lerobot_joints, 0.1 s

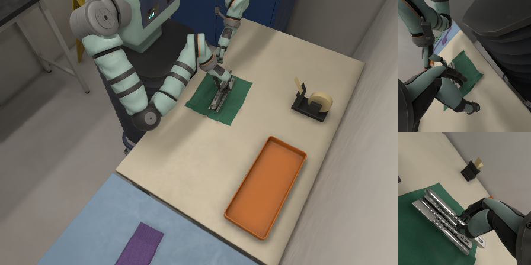R joints 41 23 -62 126 55 -131 118, 354 -14 54, 0 -2 -100, 99 13 0, 10, tips 13 29 104, 18 52 104, 3 52 104. L joints 63 76 -91 141 61 -37 20, 271 138 58, 0 0 -100, -18 98 0, 56, tips 12 -6 104, 18 -73 105, 3 -74 105. Torso joints 271. Base. Camera 659 -655 883, -28 44 -85, 85 53 -1
{"right_j1.pos": 40.8, "right_j2.pos": 23.1, "right_j3.pos": -62.2, "right_j4.pos": 125.6, "right_j5.pos": 55.2, "right_j6.pos": -131.4, "right_j7.pos": 118.4, "right_grip.pos": 13, "right_thumb_x.pos": 13.2, "right_thumb_y.pos": 29.2, "right_thumb_z.pos": 103.6, "right_index_x.pos": 18.2, "right_index_y.pos": 51.5, "right_index_z.pos": 104.3, "right_middle_x.pos": 3.1, "right_middle_y.pos": 52.3, "right_middle_z.pos": 104.5, "left_j1.pos": 63.3, "left_j2.pos": 75.9, "left_j3.pos": -91.0, "left_j4.pos": 141.3, "left_j5.pos": 61.5, "left_j6.pos": -37.0, "left_j7.pos": 20.1, "left_grip.pos": 69, "left_thumb_x.pos": 12.5, "left_thumb_y.pos": -5.6, "left_thumb_z.pos": 104.4, "left_index_x.pos": 17.7, "left_index_y.pos": -73.4, "left_index_z.pos": 105.3, "left_middle_x.pos": 3.0, "left_middle_y.pos": -74.2, "left_middle_z.pos": 105.1, "t1.pos": 270.9, "forward.pos": 0.0, "left.pos": 0.0, "turn_left.pos": 0.0}

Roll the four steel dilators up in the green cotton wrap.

{"right_j1.pos": 40.3, "right_j2.pos": 22.7, "right_j3.pos": -62.8, "right_j4.pos": 124.7, "right_j5.pos": 54.0, "right_j6.pos": -131.0, "right_j7.pos": 119.0, "right_grip.pos": 0, "right_thumb_x.pos": 14.8, "right_thumb_y.pos": 43.8, "right_thumb_z.pos": 97.9, "right_index_x.pos": 17.6, "right_index_y.pos": 43.1, "right_index_z.pos": 101.2, "right_middle_x.pos": 3.5, "right_middle_y.pos": 48.5, "right_middle_z.pos": 103.3, "left_j1.pos": 63.3, "left_j2.pos": 75.9, "left_j3.pos": -91.0, "left_j4.pos": 141.3, "left_j5.pos": 61.5, "left_j6.pos": -37.0, "left_j7.pos": 20.1, "left_grip.pos": 69, "left_thumb_x.pos": 12.2, "left_thumb_y.pos": -6.2, "left_thumb_z.pos": 104.4, "left_index_x.pos": 17.7, "left_index_y.pos": -73.1, "left_index_z.pos": 105.3, "left_middle_x.pos": 3.1, "left_middle_y.pos": -74.9, "left_middle_z.pos": 104.9, "t1.pos": 270.9, "forward.pos": 0.0, "left.pos": -0.1, "turn_left.pos": 0.0}
